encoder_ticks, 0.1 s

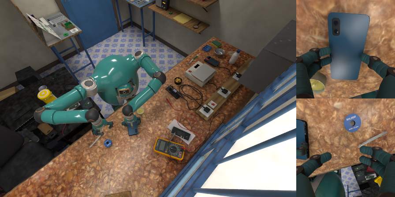R joints 96 99 -65 128 -68 93 -25, 336 -310 120, 0 0 -100, -22 -98 0, 56, tips 0 -38 136, 12 36 136, -12 36 137. L joints 117 18 -87 84 -73 78 -28, 383 -127 24, -1 0 -100, -44 -90 1, 58, tips 0 38 138, 12 -36 139, -12 -37 139. Torso joints 470. Base. Camera 803 -259 1054, -43 31 -85, 62 78 -4
3145,3169,1304,3500,1278,3105,1769,56,0,-38,136,12,36,136,-12,36,137,3379,2250,1062,3008,1212,2933,1734,58,0,38,138,12,-36,139,-12,-37,139,470,0,0,2048

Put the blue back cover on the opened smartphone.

3145,3168,1304,3501,1278,3106,1770,57,0,-37,136,12,35,136,-12,36,137,3375,2244,1059,3005,1208,2930,1732,43,0,32,137,12,-32,138,-12,-32,138,470,0,0,2048
